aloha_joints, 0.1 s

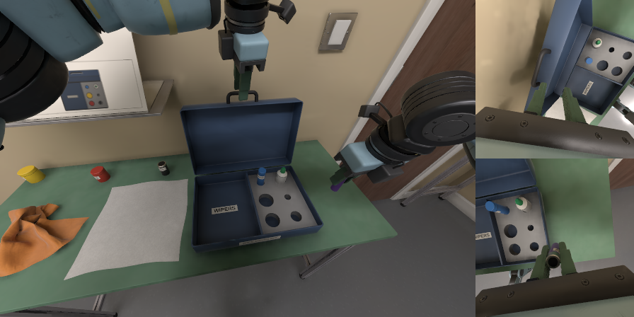R joints 137 61 -93 127 91 -85 54, 455 -245 163, 24 6 -97, 22 -98 -1, 17. L joints 148 1 -90 59 98 -98 -16, 596 -7 318, 27 5 -96, -93 -27 -27, 31. Torso joints 345. Base. Head 0 44. Camera 216 0 460, 72 0 -69, 0 -100 0
[2.583, 0.022, -1.577, 1.037, 1.715, -1.706, -0.279, 0.28, 2.394, 1.060, -1.622, 2.219, 1.593, -1.484, 0.949, 0.16, 0.345, 0.000, 0.000, 0.000, 0.002, 0.768]

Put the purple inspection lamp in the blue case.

[2.605, 0.131, -1.549, 1.319, 1.769, -1.728, 0.004, 0.28, 2.342, 0.918, -1.654, 2.169, 1.520, -1.439, 1.060, 0.10, 0.345, 0.000, 0.000, 0.000, 0.001, 0.767]
